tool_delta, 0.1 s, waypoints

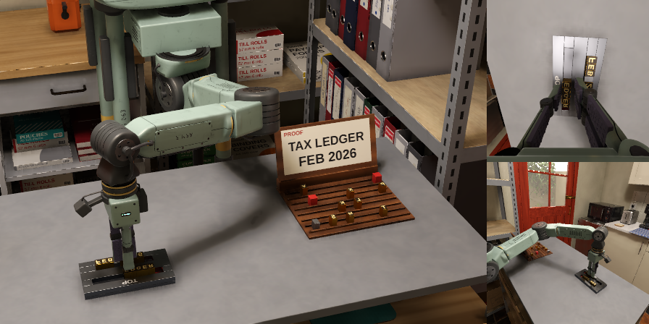R -224 934 1215, 1 100 -3, -34 3 94, 23. Base. Camera 998, 0 51 86, 100 0 0

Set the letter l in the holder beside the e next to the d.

R459505483499500478500 B500500500
